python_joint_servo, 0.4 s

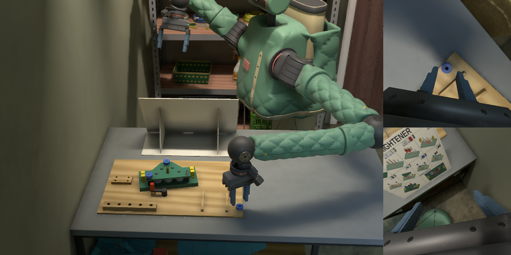R joints 139 41 -102 127 -67 67 -135, 549 -21 329, 33 27 -90, 64 -77 0, 110. L joints 116 87 -112 101 92 -94 103, 632 696 49, 0 -1 -100, 100 -2 0, 39. Torso joints 443. Base. Camera 1322 1781 1140, -36 -77 -53, -90 44 -2
right.servo_j([2.419, 0.717, -1.787, 2.221, -1.175, 1.166, -2.357])
right.gripper.move(0.110)
left.servo_j([2.026, 1.514, -1.953, 1.767, 1.611, -1.634, 1.801])
left.gripper.move(0.039)
torso.move(0.443)
base.move(0.000, 0.000, 0.000)

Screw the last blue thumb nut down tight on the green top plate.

right.servo_j([2.418, 0.717, -1.789, 2.222, -1.177, 1.165, -2.355])
left.servo_j([2.092, 1.515, -2.033, 1.767, 1.608, -1.620, 1.878])
torso.move(0.445)
